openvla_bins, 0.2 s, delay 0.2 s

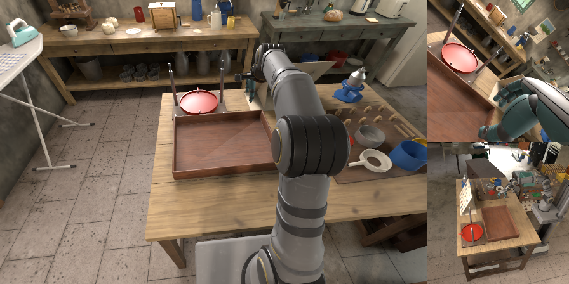R 134 -175 716, 0 66 76, 0 -76 66, 46, tips 12 10 104, 18 69 105, 3 69 105. Base. Head -6 49. Camera 741, 0 -66 -75

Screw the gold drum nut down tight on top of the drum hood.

158 141 139 128 133 133 147 128 128 128 128 128 128 128 128 128 128 128 128 128 128
